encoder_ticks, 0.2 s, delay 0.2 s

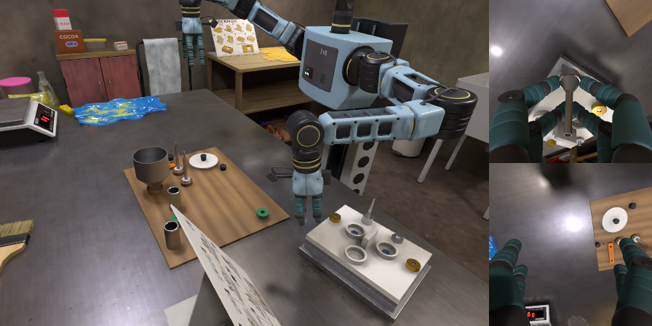R joints 124 30 -107 74 -63 99 132, 525 -169 334, 0 0 -100, 0 100 0, 112, tips 19 -66 131, 19 66 131, -19 66 131, -19 -66 131. L joints 77 85 -83 102 -97 95 -107, 387 474 109, -16 13 -98, -56 -83 -2, 19, tips 18 17 130, 19 -18 131, -19 -6 130, -19 5 130. Torso joints 677. Base. Camera 727 911 578, -30 -79 -53, -94 34 4
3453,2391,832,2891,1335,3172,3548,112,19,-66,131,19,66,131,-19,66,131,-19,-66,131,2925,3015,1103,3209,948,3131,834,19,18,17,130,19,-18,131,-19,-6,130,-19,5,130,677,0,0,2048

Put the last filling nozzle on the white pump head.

3453,2391,832,2891,1334,3172,3547,112,19,-66,131,19,66,131,-19,66,131,-19,-66,131,2951,3255,1115,3332,1009,3163,880,4,18,2,124,19,5,121,-19,15,118,-19,-17,118,677,0,0,2048
